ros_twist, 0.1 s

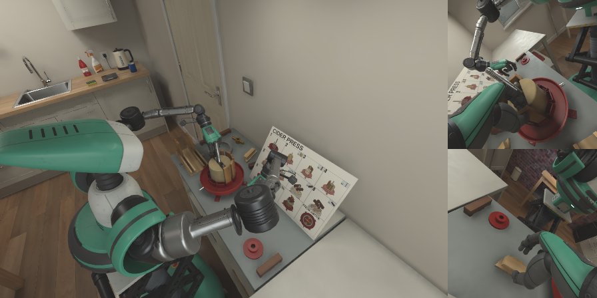R 465 -253 75, 0 -1 -100, -98 19 0, 44, tips 15 18 124, 24 76 125, 6 76 125, -10 40 66, -21 38 59. L 503 76 162, -2 -6 -100, 27 96 -6, 6, tips 15 -36 124, 24 -57 125, 6 -56 125, -10 -43 56, -22 -42 50. Base. Camera 59 -579 831, 48 60 -64, 72 -69 -11

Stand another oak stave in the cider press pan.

right_twist: {linear: {x: 0.000, y: 0.000, z: 0.000}, angular: {x: 0.00, y: 0.00, z: 0.00}}
right_gripper: {position: 0.044}
right_thumb: {thumb_x: 0.000, thumb_y: 0.000, thumb_z: 0.000}
right_index: {index_x: 0.000, index_y: 0.000, index_z: 0.000}
right_middle: {middle_x: 0.000, middle_y: 0.000, middle_z: 0.000}
right_ring: {ring_x: 0.000, ring_y: 0.000, ring_z: 0.000}
right_little: {little_x: 0.000, little_y: 0.000, little_z: 0.000}
left_twist: {linear: {x: -0.003, y: -0.001, z: -0.008}, angular: {x: 0.00, y: 0.00, z: 0.00}}
left_gripper: {position: 0.000}
left_thumb: {thumb_x: -0.007, thumb_y: 0.065, thumb_z: 0.025}
left_index: {index_x: 0.001, index_y: -0.029, index_z: 0.017}
left_middle: {middle_x: 0.002, middle_y: -0.031, middle_z: 0.017}
left_ring: {ring_x: 0.000, ring_y: 0.000, ring_z: 0.000}
left_little: {little_x: 0.000, little_y: 0.000, little_z: 0.000}
cmd_vel: {linear: {x: 0.000, y: 0.000}, angular: {z: 0.00}}
